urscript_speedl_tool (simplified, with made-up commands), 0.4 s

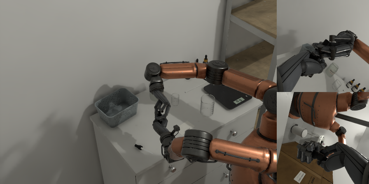R 29 1160 1160, -40 56 -73, 85 -8 -53, 1, tips 9 32 103, 21 50 105, 7 42 102, -8 36 46. L 58 1200 1211, 37 2 93, 93 1 -37, 0, tips 20 -54 89, 17 -34 56, 2 -30 52, -8 -29 48. Camera 2218, -3 66 75, 100 5 0

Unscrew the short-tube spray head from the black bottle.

right: speedl(in_tool([0.000, 0.000, 0.000, 0.00, 0.00, 0.00]), a=5)
right: rq_move(175)
right: set_thumb([0.003, -0.062, 0.012])
right: set_index([0.002, 0.055, 0.006])
right: set_middle([0.000, 0.054, 0.011])
right: set_ring([0.000, -0.003, 0.010])
left: speedl(in_tool([0.000, 0.000, 0.000, 0.00, 0.00, 0.00]), a=5)
left: rq_move(255)
left: set_thumb([0.000, 0.000, 0.000])
left: set_index([0.000, 0.000, 0.000])
left: set_middle([0.000, 0.000, 0.000])
left: set_ring([0.000, 0.000, 0.000])
